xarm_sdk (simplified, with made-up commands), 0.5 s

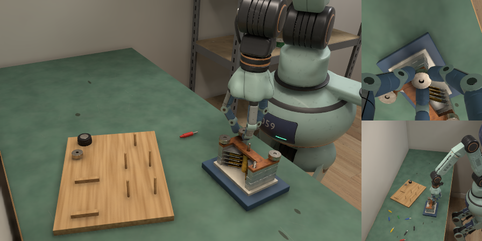R 350 97 98, 0 0 -100, -32 95 0, 19, tips 0 -18 147, 15 9 147, -14 10 147. Base. Camera 890 457 497, -59 -62 -52, -74 67 3
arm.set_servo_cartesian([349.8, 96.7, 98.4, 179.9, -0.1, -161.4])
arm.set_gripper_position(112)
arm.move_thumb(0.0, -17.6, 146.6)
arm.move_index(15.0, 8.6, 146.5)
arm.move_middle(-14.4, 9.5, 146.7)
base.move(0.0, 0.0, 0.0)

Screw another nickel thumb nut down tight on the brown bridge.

arm.set_servo_cartesian([350.0, 96.8, 99.3, 180.0, 0.0, -229.4])
arm.set_gripper_position(24)
arm.move_thumb(0.0, -8.4, 142.8)
arm.move_index(4.9, 1.6, 141.5)
arm.move_middle(-5.0, 1.4, 141.4)
base.move(-0.1, 0.2, 0.0)
